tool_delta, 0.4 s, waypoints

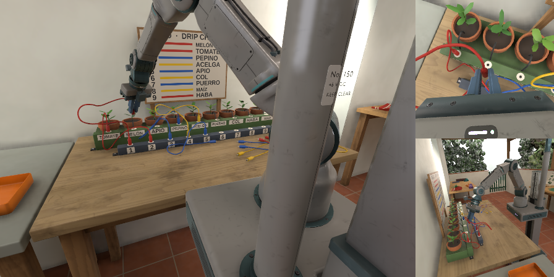R -315 196 834, -38 86 35, 68 0 74, 13. Base. Camera 367, 0 36 93, 100 -1 0

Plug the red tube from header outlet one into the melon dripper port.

R496507561485526519488 B500500500
